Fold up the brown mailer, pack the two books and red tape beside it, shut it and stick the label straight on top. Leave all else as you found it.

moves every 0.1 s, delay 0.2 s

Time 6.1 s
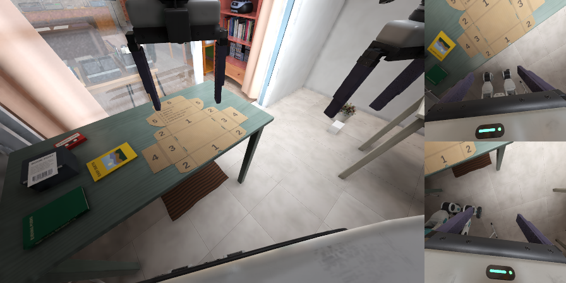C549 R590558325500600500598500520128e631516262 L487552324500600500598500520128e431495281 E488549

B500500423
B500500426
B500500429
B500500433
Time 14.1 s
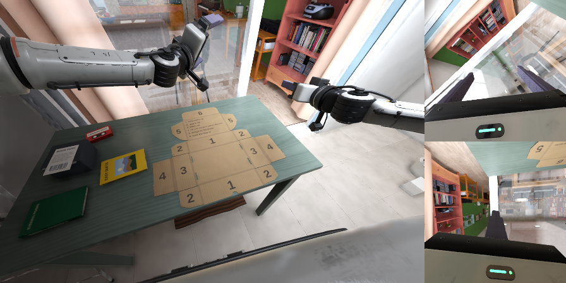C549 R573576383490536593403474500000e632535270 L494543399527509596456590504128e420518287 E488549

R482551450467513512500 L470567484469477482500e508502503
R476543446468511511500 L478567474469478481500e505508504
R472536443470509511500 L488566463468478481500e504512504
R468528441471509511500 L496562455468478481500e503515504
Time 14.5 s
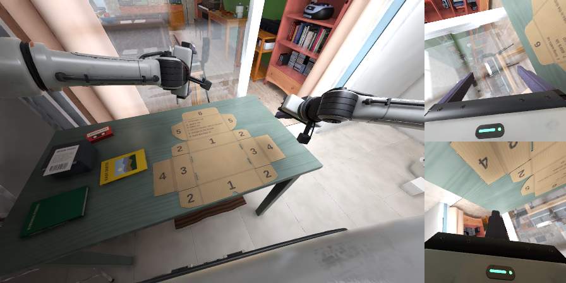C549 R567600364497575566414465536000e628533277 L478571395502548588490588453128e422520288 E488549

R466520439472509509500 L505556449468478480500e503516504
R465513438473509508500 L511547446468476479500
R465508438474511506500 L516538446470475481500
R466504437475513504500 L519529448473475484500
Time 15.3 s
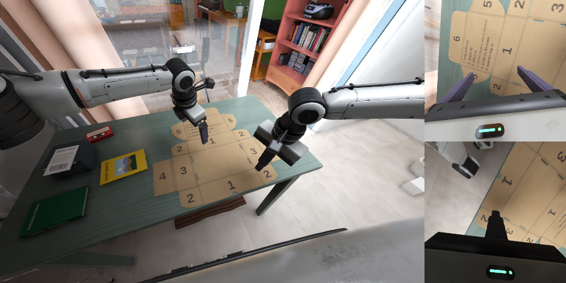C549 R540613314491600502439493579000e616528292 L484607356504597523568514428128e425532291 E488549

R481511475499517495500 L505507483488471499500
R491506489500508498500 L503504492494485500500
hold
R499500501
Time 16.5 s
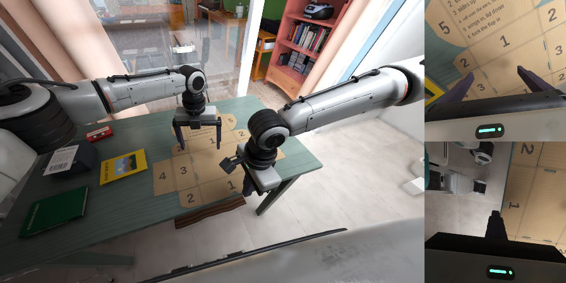C549 R529617296502600493471507595000e598524306 L490614341504600494600496504128e435537293 E488549

L501503501
hold
hold
R500510500 L500516500
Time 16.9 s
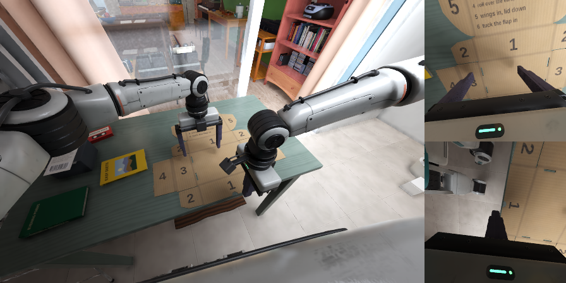C549 R528617296502600493470507595000e597524306 L491618341503600491596500530128e438538293 E488549

R500519501 L500531500
R500521501 L501529498500500500500
R500518501 L501516497
R499513501 L501513495
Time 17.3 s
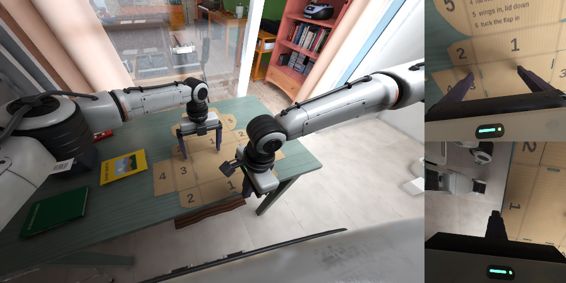C549 R528623296502600493470507595000e596528307 L491626341503600491596500529128e439543293 E488549

R499508504 L502517494
R497504510
R496501515 L501517494
R496498514
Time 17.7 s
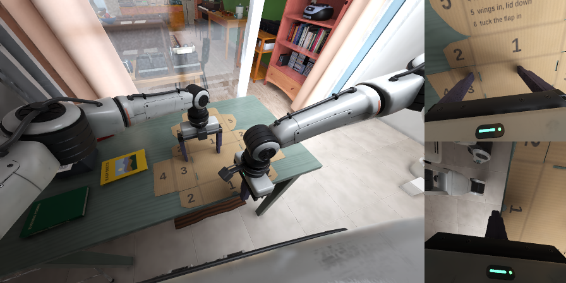C548 R528628298502600493470507595000e595530309 L491627341502600494596500530128e438544294 E488549

R496495515
R496491515 L501517495
R495486516e500488498
R494478519
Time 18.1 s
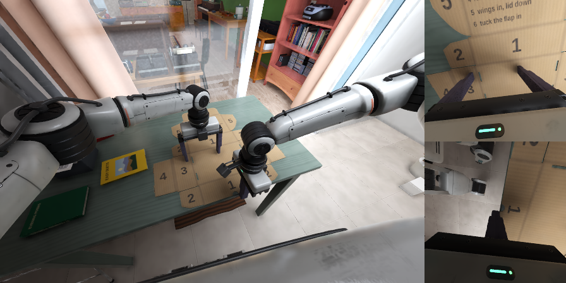C548 R528628298503599490470511595000e594530310 L491627341502600494596500530128e438544294 E488549

R495478513504501502500
R503499494505500502500
R508516481508500502500
R506519485509500502500
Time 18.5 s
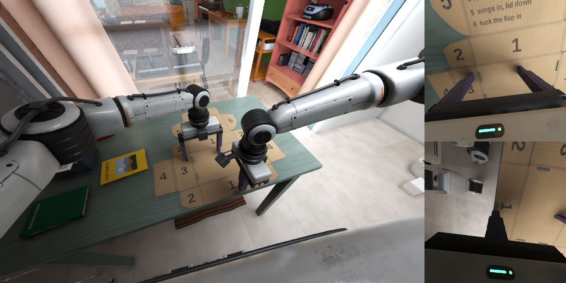C548 R527621302501600495471506595000e596526308 L492627341502600494595500530128e438544294 E488549

R500514499508500503500
R496508510504500502500
R495502515
R496497514
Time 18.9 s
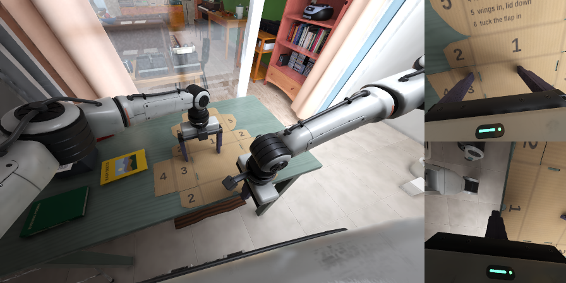C548 R528627298498600507471493595000e596530308 L491627341502600494595500530128e438544294 E488549

R496493511
R496487511
R494481513e502486497
R493478517e501484496
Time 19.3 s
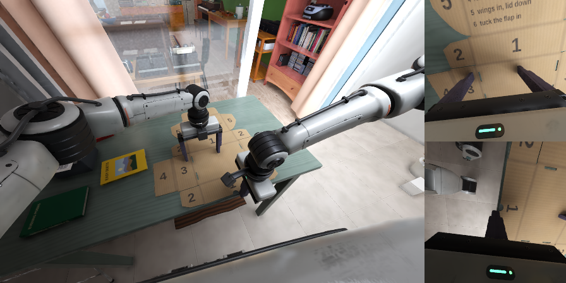C548 R528626300499600505470495595000e596529308 L491627342502600495595500531128e438544294 E488549

R491477522
R489479529
R487484535
R485493542
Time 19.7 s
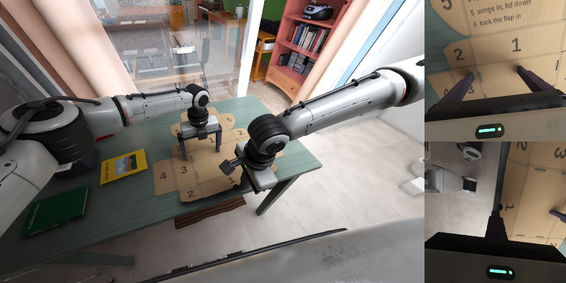C548 R527618303500600504470496595000e597523307 L491626342502600496595500531127e438543294 E488549

R484502546
R487512541e486506508
R490513533e487505507
R493514525
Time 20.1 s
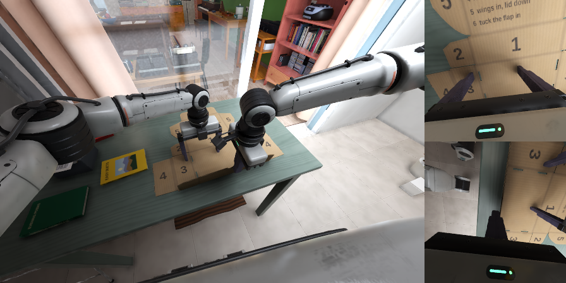C548 R522613317499600506470494595000e594522308 L491626342502600496595500532128e438543294 E488549

R495514519
R497512514
R498512512
R498513511
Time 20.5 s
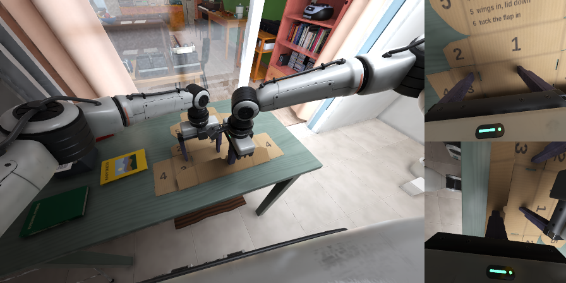C548 R518619328498600506470494595000e589525311 L491626342502600495595500531128e438543294 E488549

R499514510
R499514509
R499513508
hold
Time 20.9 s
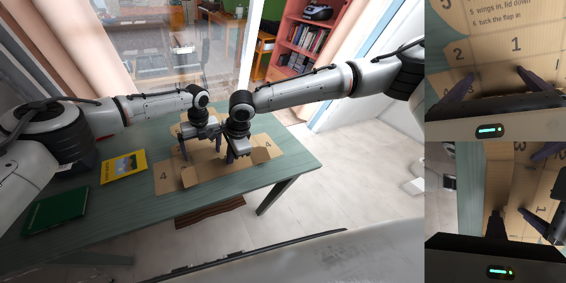C548 R518622330498600506470494595000e587527312 L491626342502600495595500532128e438543294 E488549

R501505504
R503489497
R506473486
R511472471e517481489
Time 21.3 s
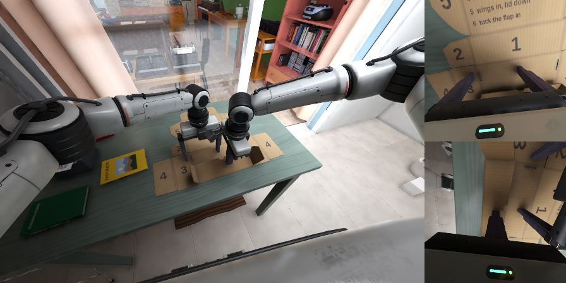C548 R518622330498600506470493595000e588526312 L491626342502600495595500531128e438543294 E488549

R513481460e519483488
R513495461
R510505470
R506506484
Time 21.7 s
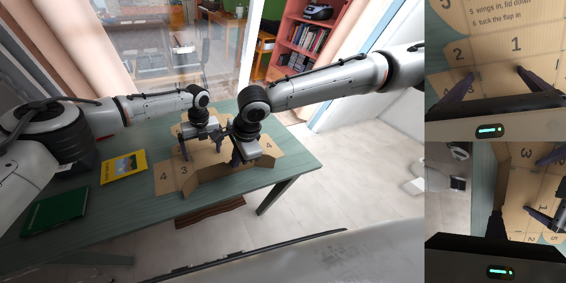C548 R522612318498600507471492595000e594521308 L491626341502600495595500530128e438543294 E488549

R502503495
R500501500
hold
hold
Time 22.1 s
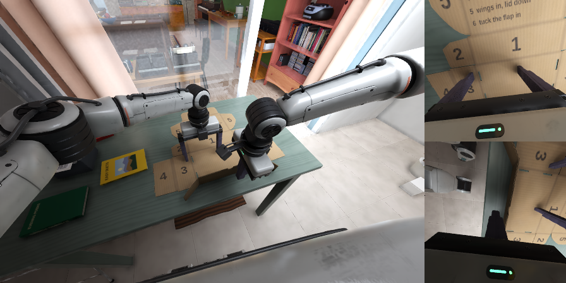C548 R524613310498600507471493595000e597521306 L491626341502600494595500530128e438543294 E488549

hold
R500501502
R500502503
hold
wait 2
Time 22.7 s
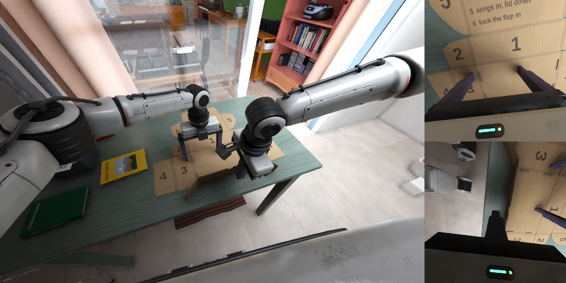C548 R524614310498600507471493595000e597521307 L491626341502600494595500530128e438543294 E488549

R521507506501504504500
R541514511501509507500
R549516512501511508500
R547516514501511508500
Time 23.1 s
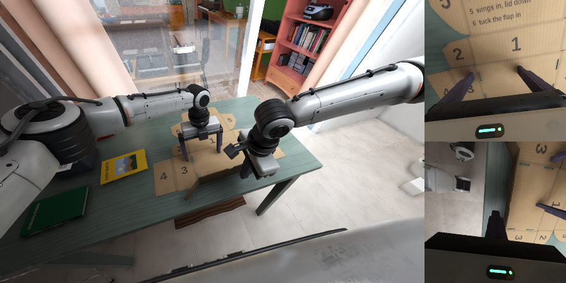C548 R533616312493599508477490597000e609525299 L491626341502600494595500530128e438543294 E488549

R543517519502512509500
R537516525502513510500
R523510534499514510500
R509505542495515509500
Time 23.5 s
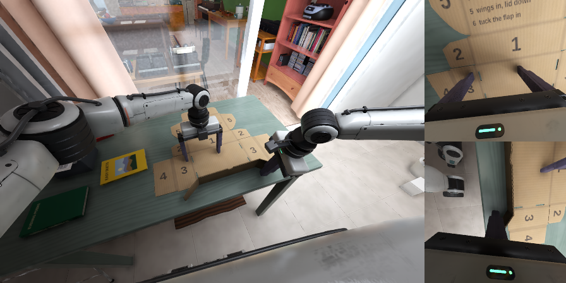C548 R550622318483598512494486599000e625533282 L491626341502600494595500530128e438543294 E488549

R490502543493515506500
R474501536491515502500
R464500520489514499500
R461501505488513498500
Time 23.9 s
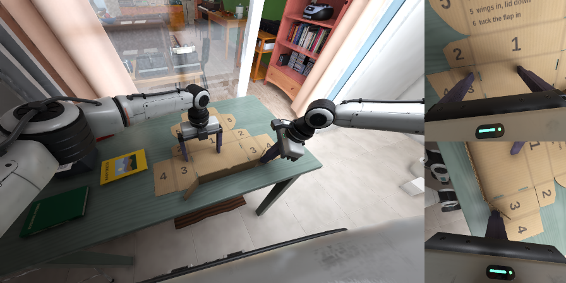C548 R549624336474596508520497598000e622534287 L491626341502600494595500530128e438543294 E488549

R467501491490512498500
R476501482491511498500
R483501478493510498500e490495508
R486501479494508498500e492494506
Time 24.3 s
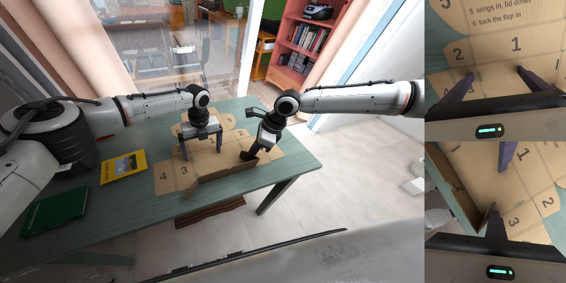C548 R536624334478597498536510593000e612533298 L492626341502600494595500530128e438543294 E488549

R491501486496505499500
R499501498498503499500
R510502515499507498500
R521502530500513496500
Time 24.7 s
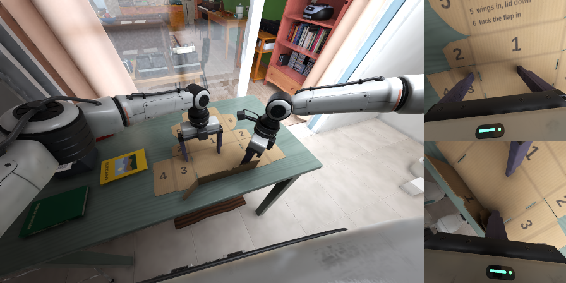C548 R532623327480598494546515587000e608531301 L492626341502600494596500529128e438543294 E488549

R529501533500516494500
R534500530500516494500
R537499526501517494500e507496494
R538498524501517494500e506493494
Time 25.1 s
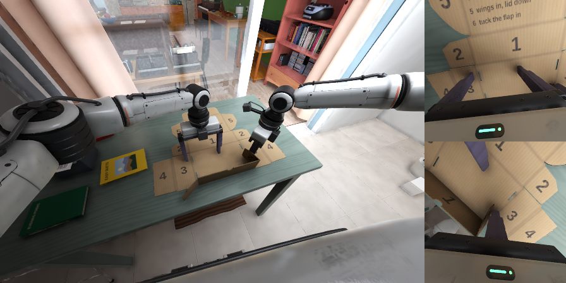C548 R541623338485599497563511577000e609531300 L492626341502600494596500529128e438543294 E488549

R538498524501516493500
R538499523501516493500
R539499522500517493500
R539499523500517494500
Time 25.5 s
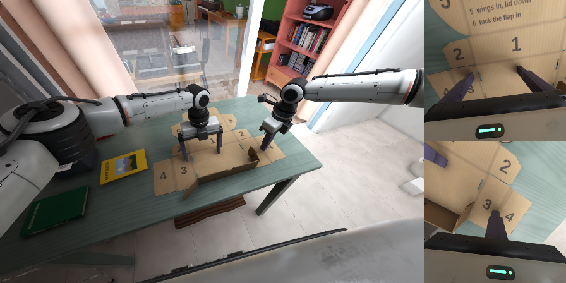C548 R560622349496600502583503556000e612529297 L492626341502600494596500529128e438543294 E488549

R539499522501516494500
R536499520501515494500e498498502
R522500513500510496500
R507501506500503498500
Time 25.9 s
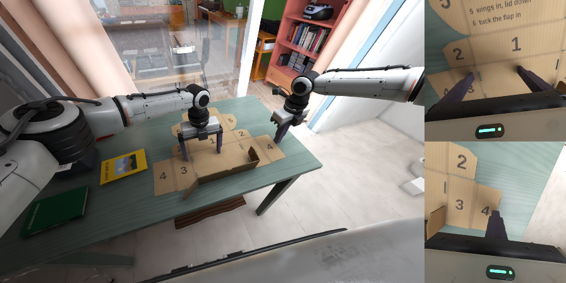C548 R577621358505600502594495534000e612529297 L492626341502600494596500529128e438544294 E488549

hold
hold
hold
hold
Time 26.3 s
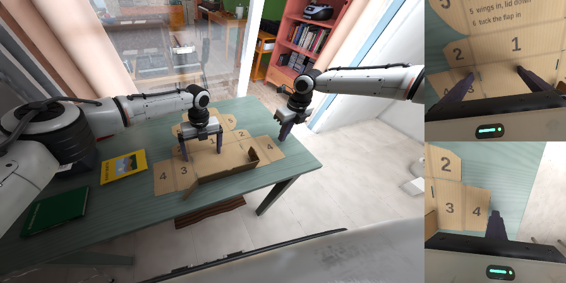C548 R579621359507600502595493532000e612529297 L492626341502600494596500529128e438544294 E488549

hold
R499502502
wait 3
L498495499498498499460e498495501
L493476500498497499460e492483501
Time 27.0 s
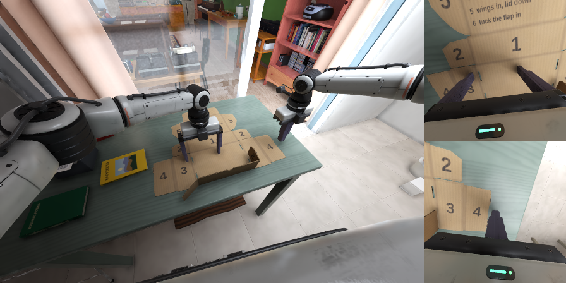C548 R579621359507600502595493532000e612529298 L492626341502600494596500529128e438544294 E488549

L478471494500497500460
L463482480501499502500
L455494474501500502460
L454498472500500502460e450489484
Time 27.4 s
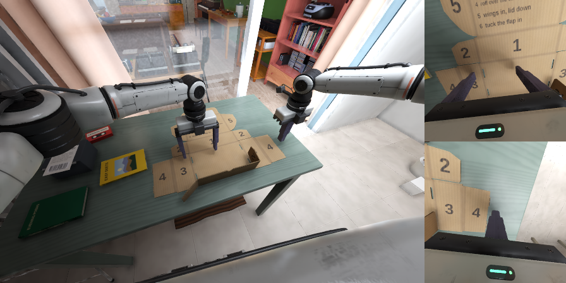C549 R579621359506600502595493532000e611529297 L485618338502600493595500532096e426536292 E488549

L454500472500500503460e454489481
L454500471501500503460e456490478
L453500472501500503460e459492476
L454502472500500503460
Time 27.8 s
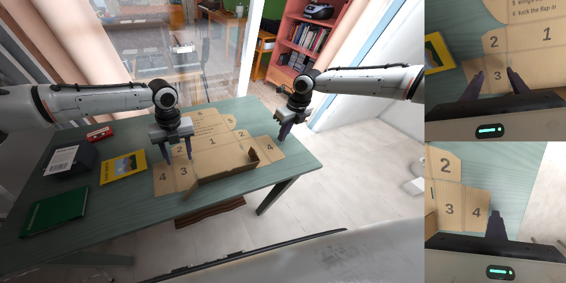C549 R579621358506600502595493532000e612529297 L467617328499600495595503532056e410533286 E488549

L457507474501500503460
L463513477501500503479
L478510487
hold
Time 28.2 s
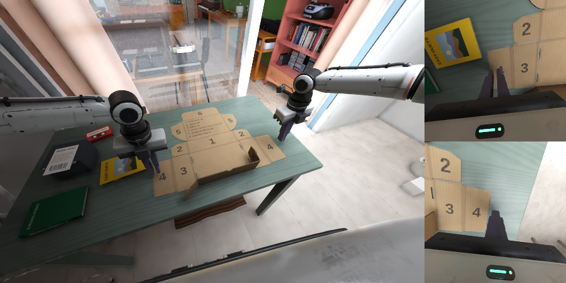C549 R579621358506600502595493532000e612529297 L446619315495600498595506532000e389531272 E488549

hold
hold
R500510494500501500500 L499511499500501500500
R500518490500502500500e506511496 L498520499500502500500
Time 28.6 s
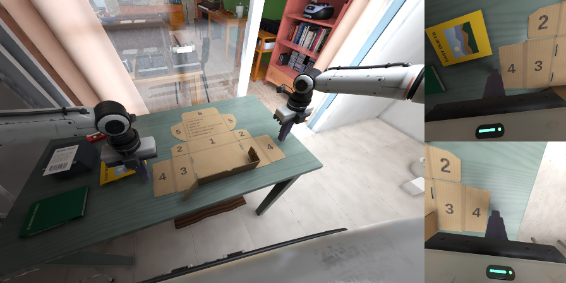C549 R579621358507600502595493532000e612529297 L442621313494600498595507532000e388531271 E488549

R499517492e505512497 L500517500
R497509497 L503509501
R492503497 L508504502
R487503496 L512502504
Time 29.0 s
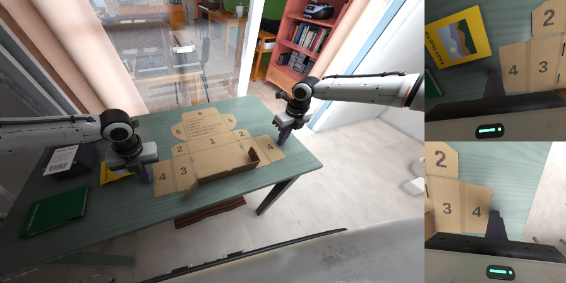C549 R578626355507600502595493530000e613532296 L442626312494600498595507530000e389534272 E488549

R489500497500500500500 L512500504
R491497498 L509497503
R491493498 L509492503e503493502
R490489497 L509487503
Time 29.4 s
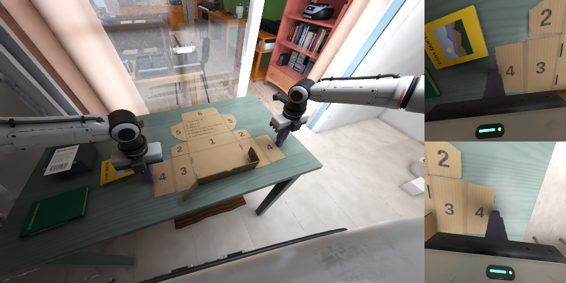C549 R576627355509600503595491529000e612532297 L444627313491600497595509530000e391535274 E488549

R488485496 L512484504
R486483496 L515482505
R483482495 L517480506
R482482495 L517481506
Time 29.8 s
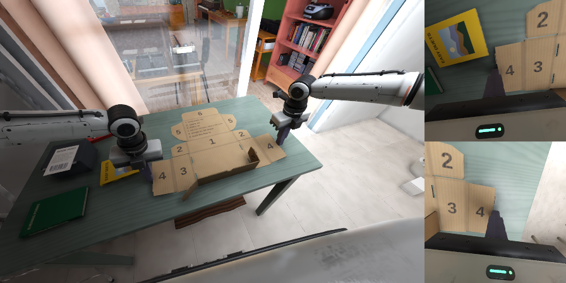C549 R575621355510599503595490529000e613530296 L445622313491600497595510530000e392531275 E488549

R489484497 L510484503
R494487498 L506486502
R507482502 L494483498
R517478509500500501540e505492494 L481479497500500500540
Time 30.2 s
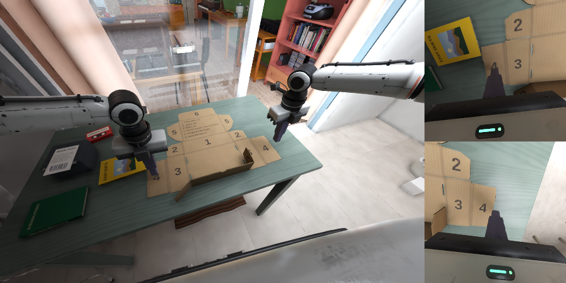C549 R569614353507600503595492530000e612528296 L451614315493600498595507530000e395528276 E488549

R509486523e491494507 L479486513
R494498537e473499523 L483498533
R486505544e463502529 L485504544
R484505543500500499500 L487505544
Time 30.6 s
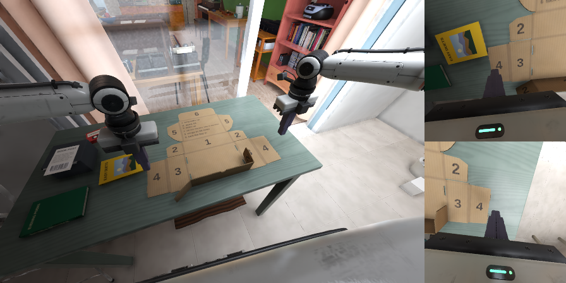C548 R573608358506600503595493530010e612526297 L445608317494600499595507530001e391526274 E488549

R481510534 L495510539
R476518525 L505518534e525510519
R473527510 L517527525
R474529498 L524530514
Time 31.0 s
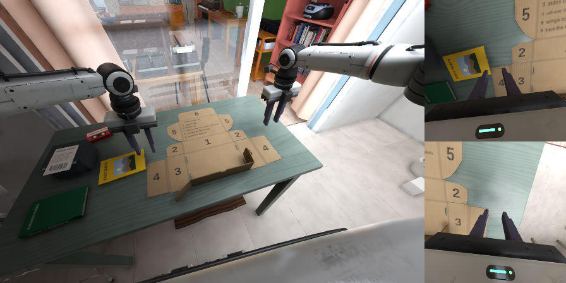C549 R566610375507600501595493530040e595528308 L440610335494600497595507530040e398529279 E488549

R484519495 L518520506
R494506498
hold
hold
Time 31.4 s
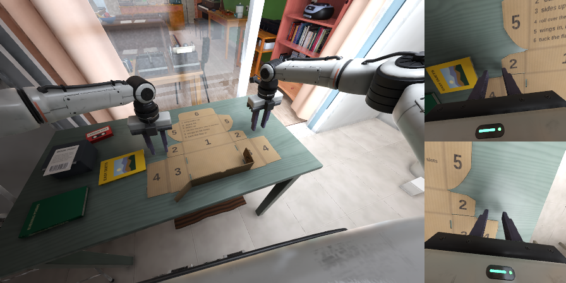C549 R556621376507600502595493530040e587534312 L448621342493600497595507530040e408535285 E488549

hold
R500500500
hold
R500500499
R500499498
hold
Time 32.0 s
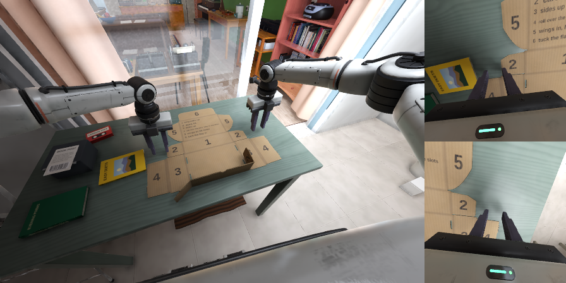C549 R556621376507600502595493530040e588534312 L448621342493600498595507530040e408535285 E488549

hold
hold
R513498485500500501460 L492499479500500500460
R525497469 L483497458500500499500
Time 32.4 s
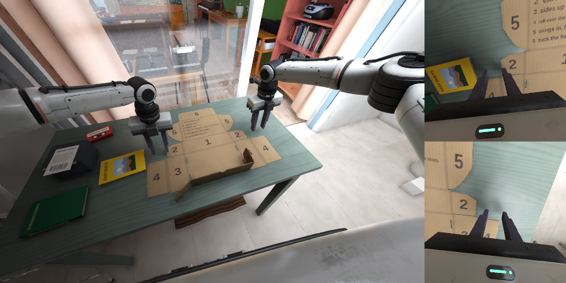C549 R556620376507600502595493530040e588533312 L448621342493600498595507530040e408535285 E488549

R530495462e544489476 L480495449e458488470
R528497464499501501500e538491475 L480497450500501499500
R526506468 L482505454
R523513472 L484513460
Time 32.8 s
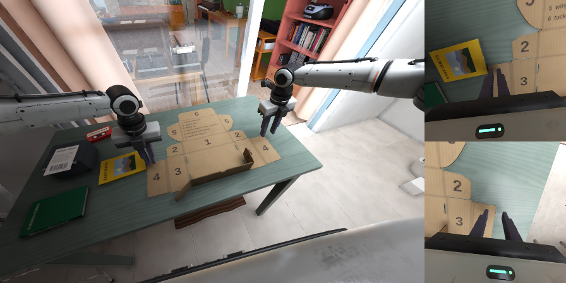C549 R567619362506600503595494529021e606529302 L440619323495600499595505530000e391531274 E488549

R513518483 L491518476
R503519494 L497519492
R498515499499500500500 L501515500
R497508500 L503508501
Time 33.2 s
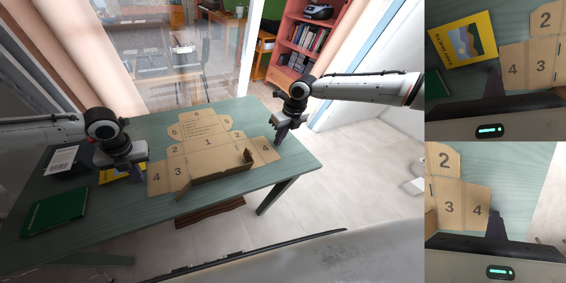C548 R573626354505600502595494529000e613532296 L436626312495600499595505529000e384534268 E488549

R495504499 L505504502
R492504498 L508504503
R490504497 L511504503
R490504497 L513504504
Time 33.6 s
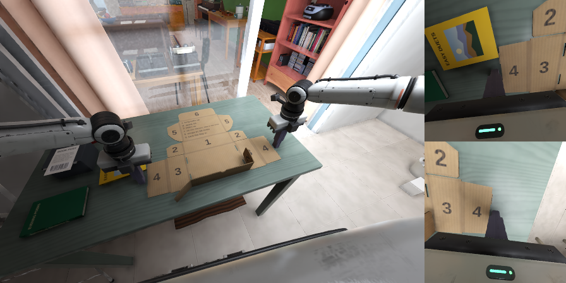C548 R573627354506600502595494529000e612533298 L436627313493600498595507529000e385535269 E488549

R496504499 L516504505
R504504502 L518504505
R510504503 L522504507
R512504504 L525504507501501496500
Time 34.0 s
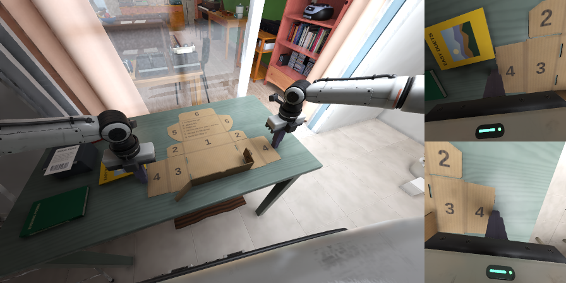C548 R572627354506600502596494529000e612533298 L438627313492600497595509530000e388535272 E488549

R509504503 L521504506
R504504501 L516504505
R500504500 L512504504
hold
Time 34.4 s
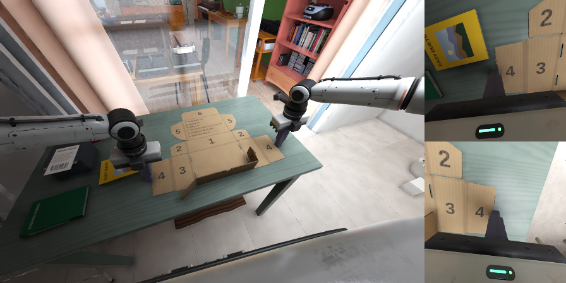C548 R576627355505600502596494529000e614533297 L443627315492600497595509530000e391535275 E488549

L511504503
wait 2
R497502500499500502500 L508502502502501495500
R494499499499499503500 L506499502502501494500
R493497498498499505500 L506497502502500492500
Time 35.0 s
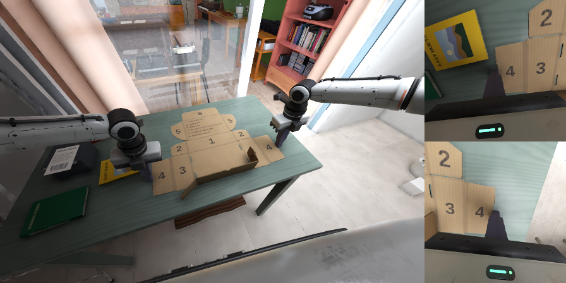C548 R576627355506600502596494529000e613533297 L443627315492600497595509529000e391535274 E488549

R491495498498500508500e503498497 L507495502503500490500e488498488
R490492498498500509500 L509492502503500490500
R489490498498499507500 L511489503503501493500
R488487498499499503500 L512485504502501497500
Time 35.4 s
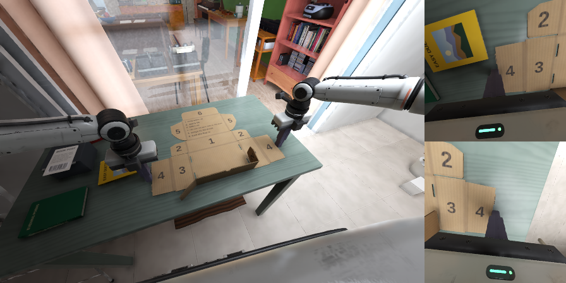C549 R575626354499600499596501529000e615533295 L442626314501600500595499530000e385535269 E488549

R486484497501500499500 L513483505500500500500
R484481496502500496500 L515481505498500504500
R482481496502500494500 L517480505498500507500
R482485496501500495500 L517483505499500505500
